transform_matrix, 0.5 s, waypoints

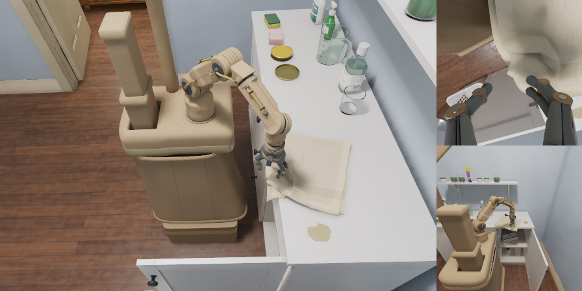R 293 -272 922, 0 0 -100, 93 -38 0, 47, tips 0 -31 122, 10 30 123, -10 30 123. Camera 157 -805 1749, -3 61 -79, 100 -1 -4
matrix: 0.376 0.927 0.001 0.293 0.927 -0.376 0.001 -0.272 0.001 0.001 -1.000 0.922; gripper: 0.047; thumb: 0.000 -0.031 0.122; index: 0.010 0.030 0.123; middle: -0.010 0.030 0.123

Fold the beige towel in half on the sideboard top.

matrix: 0.233 0.947 0.222 0.293 0.972 -0.235 -0.018 -0.276 0.035 0.220 -0.975 0.910; gripper: 0.048; thumb: 0.000 -0.032 0.122; index: 0.010 0.031 0.123; middle: -0.010 0.031 0.123
